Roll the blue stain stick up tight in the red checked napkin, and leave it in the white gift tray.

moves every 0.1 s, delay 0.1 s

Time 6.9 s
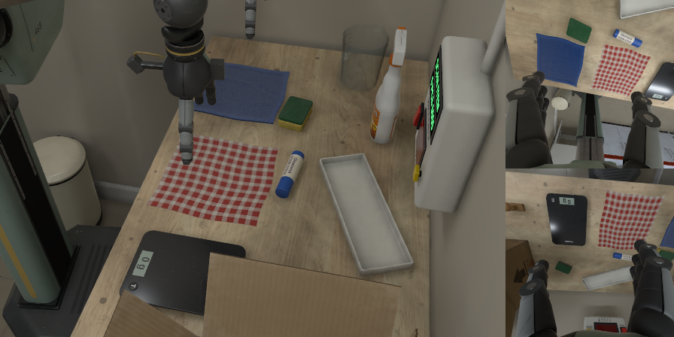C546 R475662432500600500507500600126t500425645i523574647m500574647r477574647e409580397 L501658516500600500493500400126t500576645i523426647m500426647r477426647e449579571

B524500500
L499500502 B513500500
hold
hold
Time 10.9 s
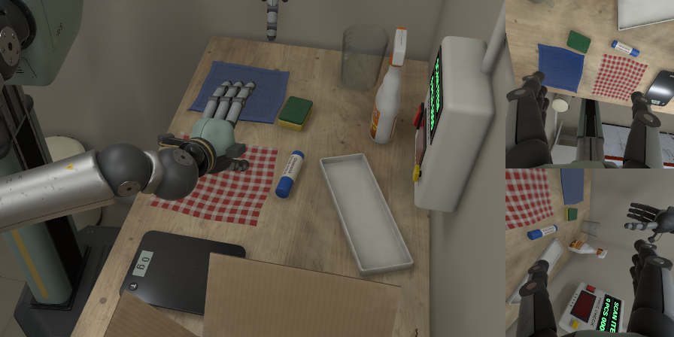C546 R494671442541532585493408538126t500425645i523574647m500574647r477574647e386649367 L511659516499600501493501400126t500576645i523426647m500426647r477426647e459579571

R510512533507495495500e524533511
R509514534503494496500
R508515535500492497500
R506515538498491497500e535517514
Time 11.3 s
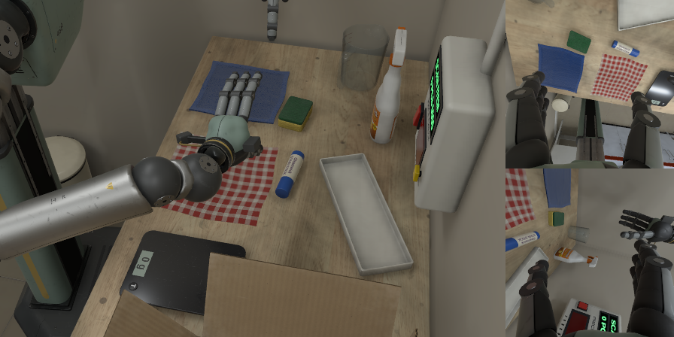C546 R499677457535522591483406529126t500425645i523574647m500574647r477574647e396665372 L511659516499600501493501400126t500576645i523426647m500426647r477426647e459579571

R505514542497490497500e536510514
R503513543496489496500e538507516
R500513545495488496500e540505518
R498512545493487495500e541499518
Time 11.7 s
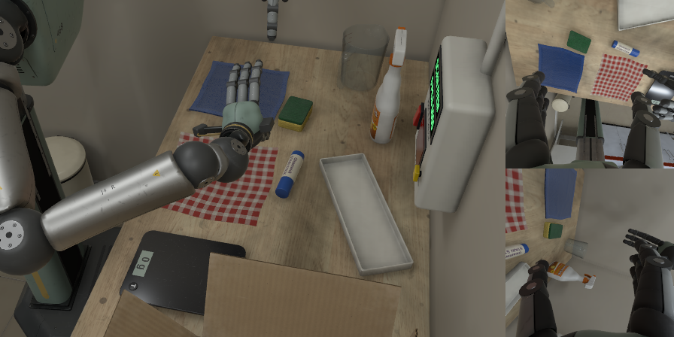C546 R501684475521524595473408529126t500425645i523574647m500574647r477574647e411671378 L511659516499600501493501400126t500576645i523426647m500426647r477426647e459579571

R496511544492486495500e542494519
R494511542490486494500e541489520
R493512538489486493500e540485521
R492513535488486493500e538482522
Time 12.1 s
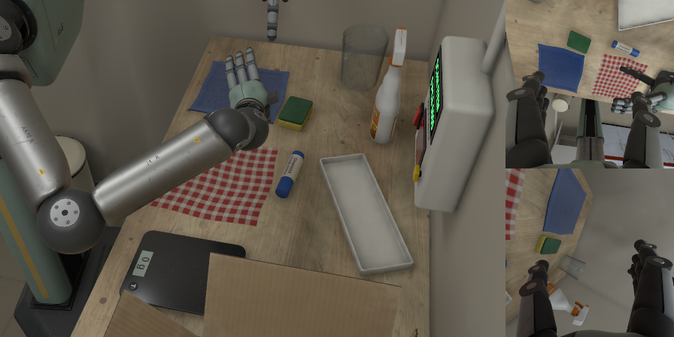C546 R499690494503536593459415534126t500425645i523574647m500574647r477574647e429669386 L511659516499600501493501400126t500576645i523426647m500426647r477426647e458579571

R492513530487486493500e537479523
R493514524486486492500e535475523
R494514518485487492500e531472522
R495513512485487492500e527471522
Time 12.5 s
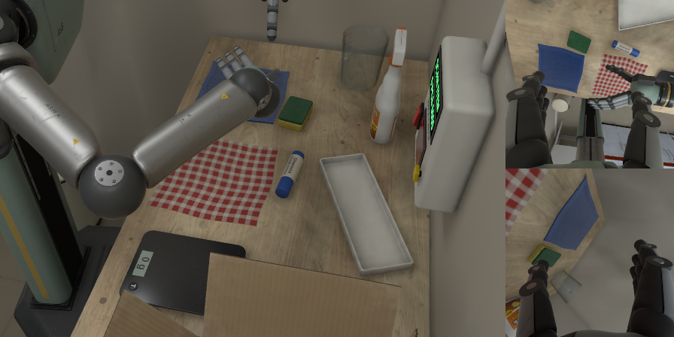C546 R496697506489554583442428538126t500425645i523574647m500574647r477574647e444660395 L511659516499600501493501400126t500576645i523426647m500426647r477426647e459579571

R497513507484488492500e526468523
R500513502484489492500e523468523
R502511497484489491500e519467522
R504509492484490491500e516469521
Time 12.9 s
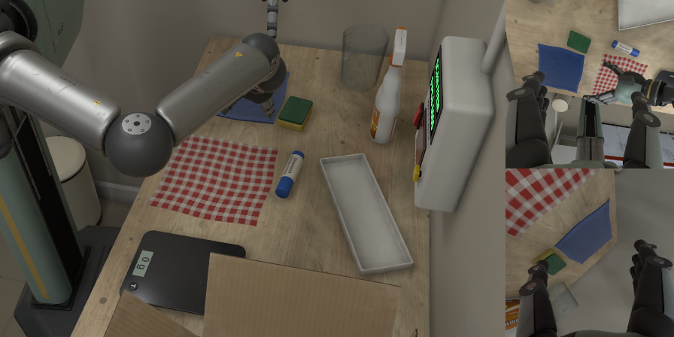C546 R496703507483573566427446541126t500425645i523574647m500574647r477574647e455647404 L511659516499600501493501400126t500576645i523426647m500426647r477426647e458579571

R506507488483491492500e515468522
R509505484484492492500e511468521
R510502482484492492500e509470521
R511500480485493493500e507471521
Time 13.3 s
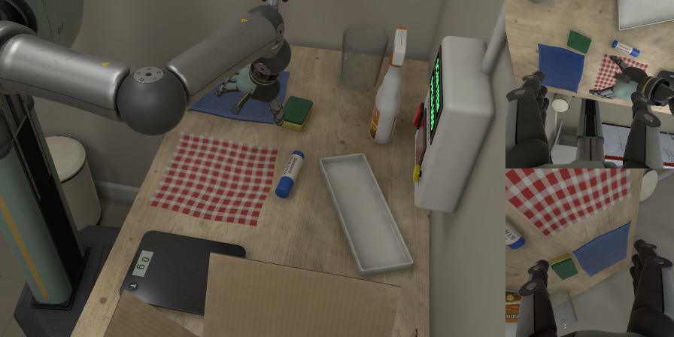C546 R500707500486589543415466541126t500425645i523574647m500574647r477574647e461633412 L511659516499600501493500400126t500576645i523426647m500426647r477426647e459579571

R511498480486495493500e504473517
R512495479486495493500e503474517
R512494479487496494500e502477516
R512492480488497495500e501479515
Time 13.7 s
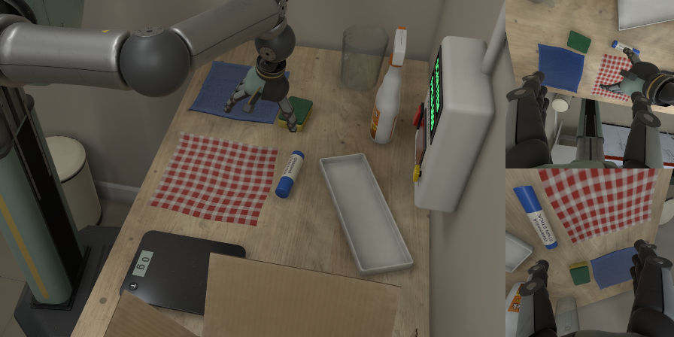C546 R506706491492597522409484539126t500425645i523574647m500574647r477574647e462620419 L511659516499600501493500400126t500576645i523426647m500426647r477426647e458579571

R510492481490497495500e500481513
R509492483491497495500e500484512
R508492485492498496500e500487512
R506492488493499497500e500489511
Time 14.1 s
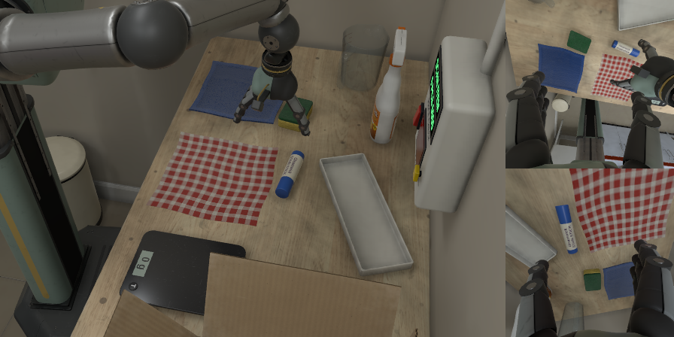C546 R511703482498600508407496536126t500425645i523574647m500574647r477574647e462612424 L511659516499600501493500400126t500576645i523426647m500426647r477426647e459579571

R504493490494499498500
R503494492496499498500
R502496496
R501498498499500499500
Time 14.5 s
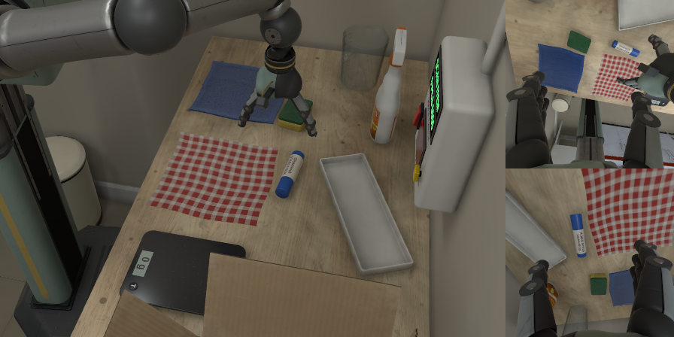C546 R513701478501600500406501535126t500425645i523574647m500574647r477574647e462607426 L511659516499600500493500400126t500576645i523426647m500426647r477426647e458579571

hold
hold
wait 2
R498499500
R497498501
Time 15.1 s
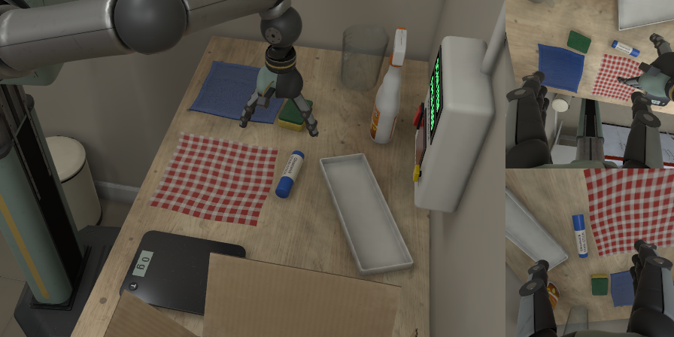C546 R513701477502600500406502535126t500425645i523574647m500574647r477574647e462607427 L511659516499600500493500400126t500576645i523426647m500426647r477426647e458579571

hold
hold
hold
R501505500t500503500i500497500m500497500r500497500 L489512500500492500500t500497500i500503500m500503500r500503500e502502505
R503511499t500506500i500494500m500494500r500494500 L479526499500484500500t500493500i500507500m500507500r500507500e505506513
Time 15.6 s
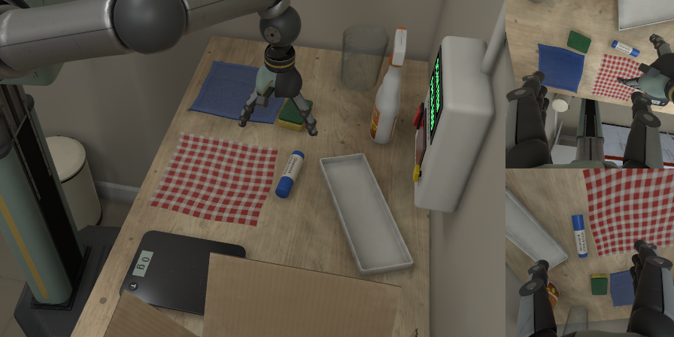C546 R513701477502600500406502535126t500425645i523574647m500574647r477574647e461607427 L511659516499600500493500400126t500576645i523426647m500426647r477426647e458579571

R504513499t500509500i500491500m500491500r500491500 L476531499500482500500t500490500i500510500m500510500r500510500
R504512499t500511500i500490500m500490500r500490500 L476531499500482500500t500489500i500510500m500510500r500510500
R503512499t500510500i500489500m500489500r500489500 L477530498500482500500t500490500i500510500m500510500r500510500
R503513499t500508500i500489500m500489500r500489500 L476530498499481500500t500492500i500511500m500511500r500511500
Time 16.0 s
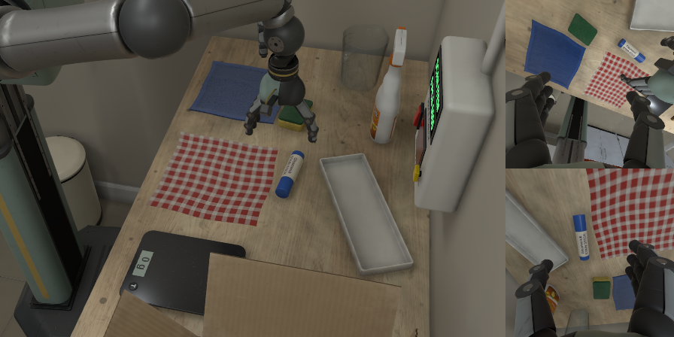C546 R515706477502600500406502535114t500433645i523564647m500564647r477564647e463610428 L502672515499600501518501402112t500566645i523436647m500436647r477436647e462583577

R504512499t500506499i500489499m500489499r500489499 L476530498499481500500t500494500i500511500m500511500r500511500
R504511499t500506499i500489499m500489499r500489499 L476530499500481500500t500494500i500511500m500511500r500511500
R503512499t500506500i500489500m500489500r500489500 L476529499500481500500t500494500i500511500m500511500r500511500
R503513499t500507499i500495500m500495500r500495500 L477530498500482500500t500493499i500511500m500511500r500511500
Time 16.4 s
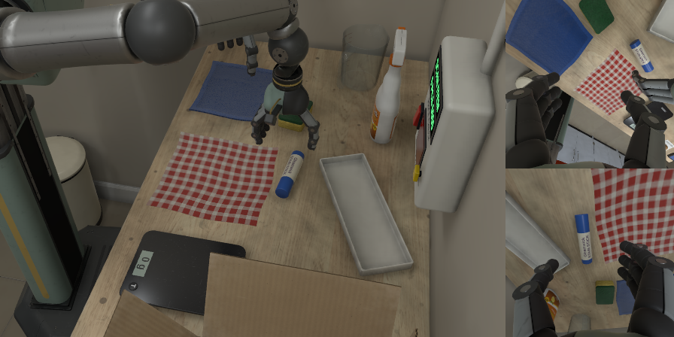C546 R517712476502600500406502535092t500442645i523551646m500551646r477551646e464614429 L492685514500600500545500411092t500558646i523449647m500449647r477449647e467591582

R503512499t500509499i500494500m500494500r500494500 L477530498500482500500t500492499i500511500m500511500r500511500
R503511499t500510500i500496500m500496500r500496500 L476530498500481500500t500491500i500512500m500512500r500512500e509518497
R503509499t500503500i500499500m500499500r500499500 L476530499500481500500t500490500i500505500m500505500r500505500e509518496
R503508499t500506500i500495500m500495500r500495500 L476531499500481500500t500490500i500505500m500505500r500505500e510520495
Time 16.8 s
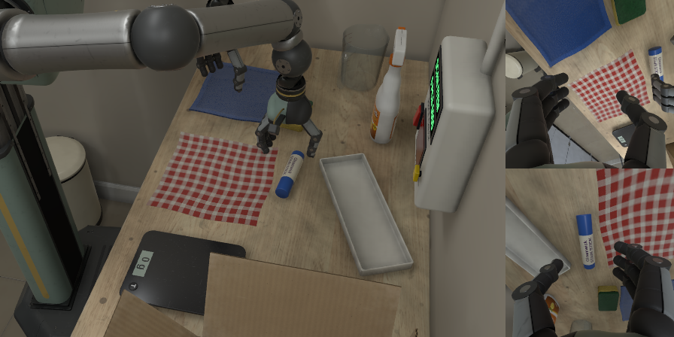C546 R519717476502600500406502535076t500450645i523544646m500544646r477544646e466617430 L482699514500600500568500427071t500551645i523461647m500461647r477461647e471599582

R502508499t500499500i500499500m500499500r500499500 L476530498500482500500t500490500i500503500m500503500r500503500
R501507499t500503500 L477530498500482500500t500490500
R501505499t500503500i500499500m500499500r500499500 L477530498500481500500t500497499i500503499m500503499r500503499
R501505500t500515499i500493500m500493500r500493500 L477530499500482500500t500488498i500508499m500508499r500508499
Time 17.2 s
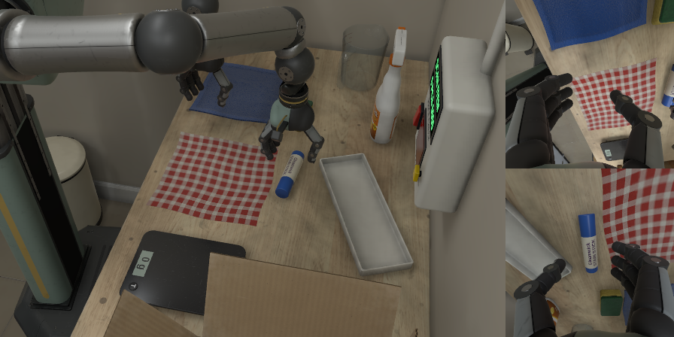C546 R521721475502600500406502535072t500452645i523541646m500541646r477541646e466620431 L472712513500600500586500449056t500540645i523466647m500466647r477466647e475608579

R501505500t500501500i500501500m500501500r500501500 L479526499499484500500t500498500i500501500m500501500r500501500
R500504500t500503500i500501500m500501500r500501500 L482521499499487500500t500495500i500501500m500501500r500501500
Rt500496500i500504500m500504500r500504500 L489512500500492500500t500501500i500496500m500496500r500496500
Rt500498500 L496503500
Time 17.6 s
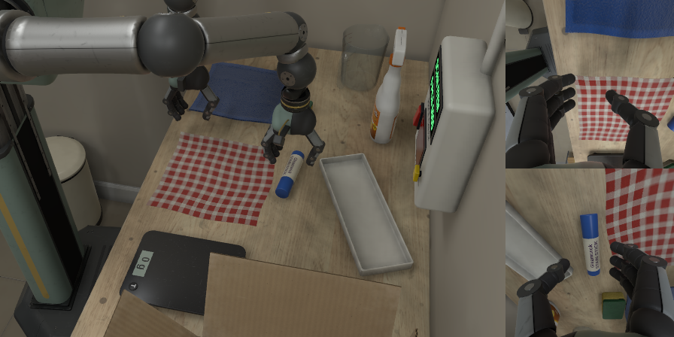C546 R522724475502600500406502535064t500458645i523540646m500540646r477540646e467621432 L463724512500600500596500472047t500534645i523469646m500469646r477469646e478618576

Lt500501500i500498500m500498500r500498500
R499499500
hold
hold
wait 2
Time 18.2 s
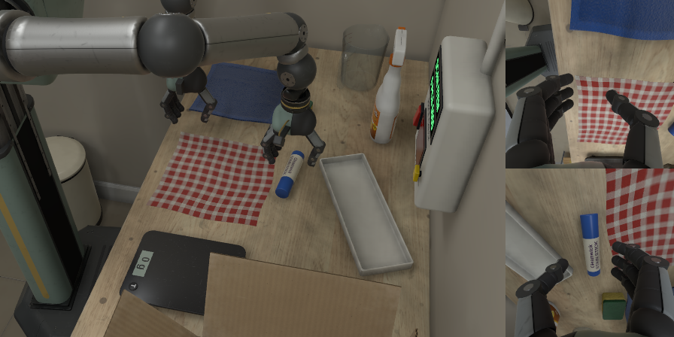C546 R522724475502600500406502535068t500457645i523542646m500542646r477542646e467622432 L462725512500600500597500474050t500535645i523467646m500467646r477467646e478619575

hold
R498514499t500504500i500496500m500496500r500496500 L499499501
R497527497499499500500t500507500i500493500m500493500r500493500
R497526498t500510500i500490500m500490500r500490500
R499518499t500512500i500489500m500489500r500489500 L499499500
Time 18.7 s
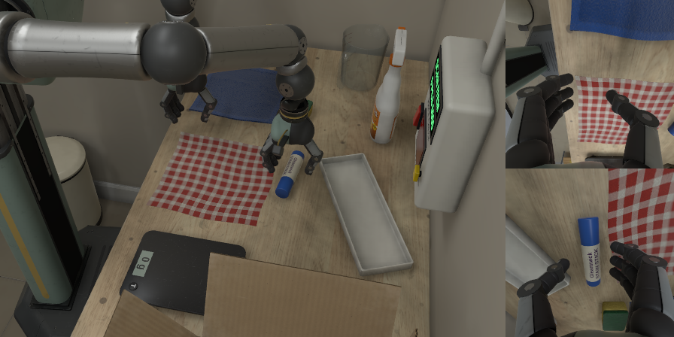C546 R521731474502600499406502534060t500460645i523538646m500538646r477538646e468625432 L462725512500600500597500474050t500535645i523467646m500467646r477467646e478619575

R498512499t500512500i500488500m500488500r500488500e501506503
R498507500t500512500i500488500m500488500r500488500 Le499498498
Rt500503500i500499500m500499500r500499500
Rt500513497i500494499m500494499r500494499
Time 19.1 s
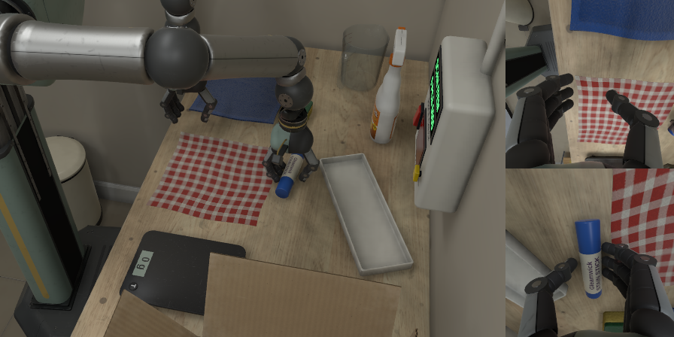C546 R521736474502600499406502534035t500473645i523525647m500525647r477525647e468628433 L462725512500600500596500474050t500535645i523467646m500467646r477467646e478618575

R499500500t500523492i500488497m500488497r500488497
Rt500530487i500483495m500483495r500483495
Ri500484495m500484495r500484495
Rt500527487i500483495m500483495r500483495
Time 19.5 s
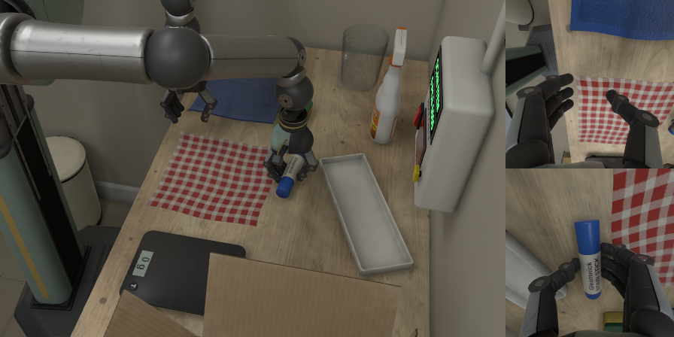C546 R521736474502600499406502534027t500479644i523523646m500523646r477523646e468628433 L462725512500600500596500474050t500535645i523467646m500467646r477467646e478618575

Rt500526488
hold
Ri500484495m500484495r500484495
hold
Rt500525489
hold
R498498501
R498492501
R496485500t500524489i500485495m500485495r500485495
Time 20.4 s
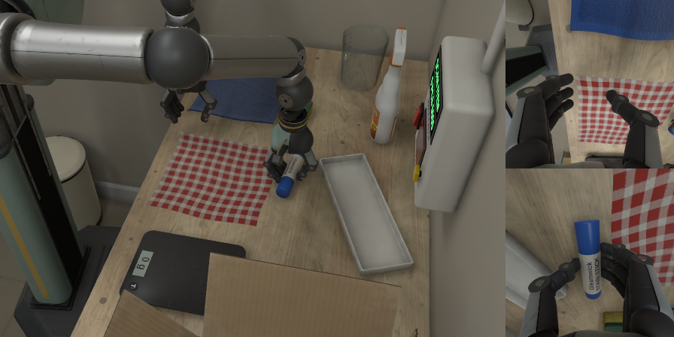C546 R521736474502600499406502534027t500479644i523523646m500523646r477523646e468628433 L462725512500600500597500474050t500535645i523467646m500467646r477467646e478618575

R488479500500499500500
R477478501t500524490
R465485503501498501500
R455494503500497501500
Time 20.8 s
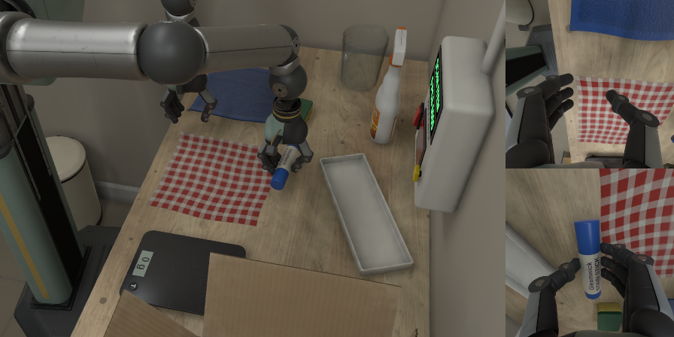C546 R516729475502600499406502533027t500478644i523523646m500523646r477523646e466623429 L462725512500600500597500474050t500535645i523467646m500467646r477467646e478618575

R451499503500497501500
R452500504500497501500
R453502504500496501500e495498488
R456504503500497501500e496499491
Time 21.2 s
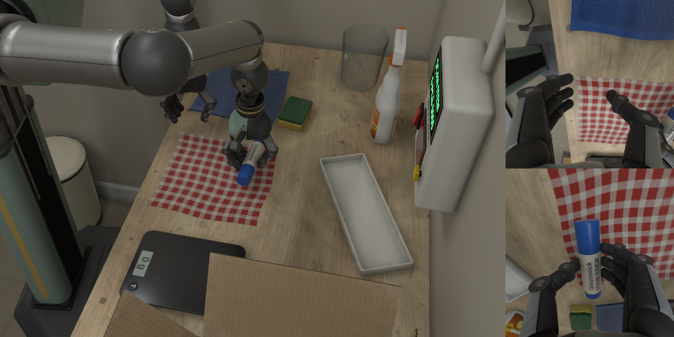C546 R496728476501600500404501529027t500478644i523522646m500523646r477523646e463621419 L462725512500600500596500474050t500535645i523467646m500467646r477467646e478618575

R465509503500498501500
R476514502500498501500
R487515501
R494512501
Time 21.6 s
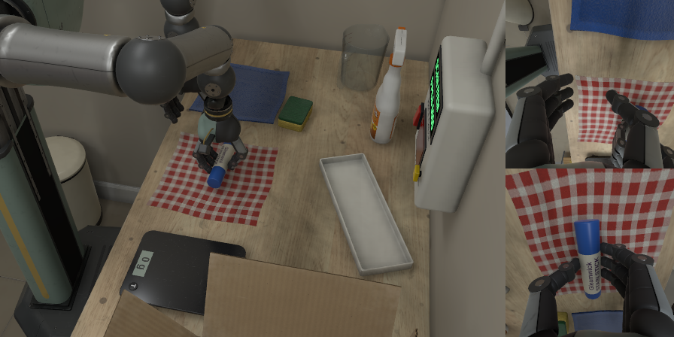C546 R481732477500600500403500525027t500478644i523522646m500523646r477523646e462622416 L462725512500600500596500474050t500535645i523467646m500467646r477467646e478618575

R498508501
R499506500
hold
hold
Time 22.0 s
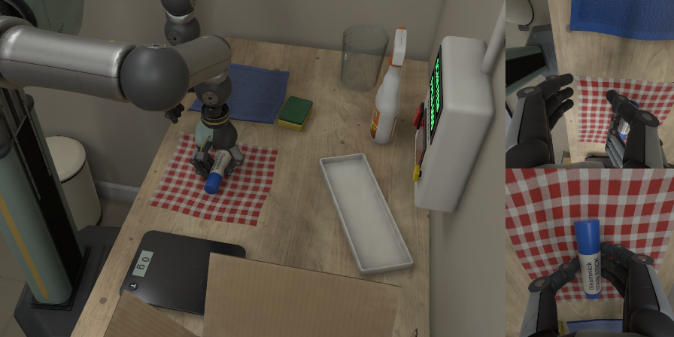C546 R479736477500600500403500525027t500478644i523522646m500522646r477522646e462626417 L462725512500600500597500474050t500535645i523467646m500467646r477467646e478618575

hold
Rt500518493i500489497m500489497r500489497 L498500497
Rt500506498i500496499m500496499r500496499 L497501494
R499499500t500499500i500501500m500501500r500501500 L496501493
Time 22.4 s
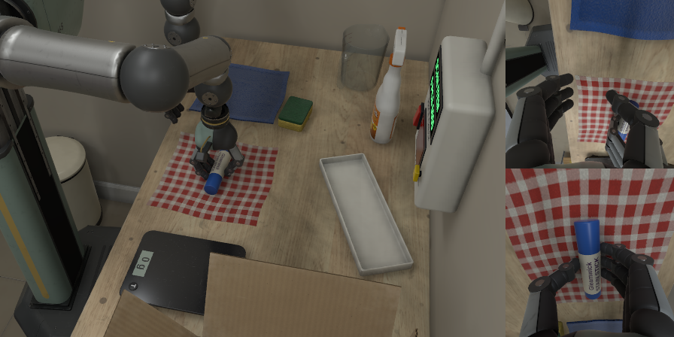C546 R479736477500600500403500525027t500478644i523522646m500522646r477522646e462626417 L462725512500600500597500474050t500535645i523467646m500467646r477467646e478618574

R499498500 L496501493
R499494501i500501500m500501500r500501500 L496501494
R499488501t500500499i500501500m500501500r500501500 L496502494500499499500
R498480500t500498500i500503500m500503500r500503500 L496502494
